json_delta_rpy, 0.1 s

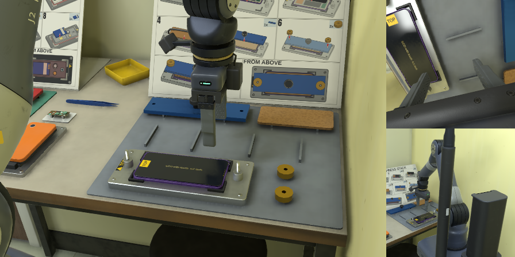R 519 -34 66, 0 0 -100, 97 24 0, 80. Base. Camera -53 -324 458, 73 43 -53, 47 -88 -6

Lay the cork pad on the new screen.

{"arm": {"position": {"x": 21.3, "y": -9.5, "z": -0.2}}}
